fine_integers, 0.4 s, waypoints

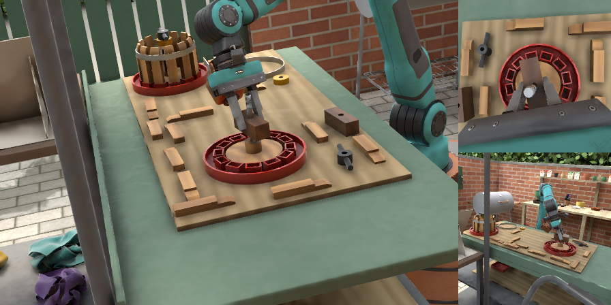R 511 638 104, -23 38 -90, 86 51 0, 34. Base. Camera 388 2087 711, 11 -90 -42, -99 -6 -12
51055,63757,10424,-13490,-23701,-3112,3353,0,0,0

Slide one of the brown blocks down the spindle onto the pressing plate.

51058,63792,8461,-13475,-23739,-3179,43,-1,0,0
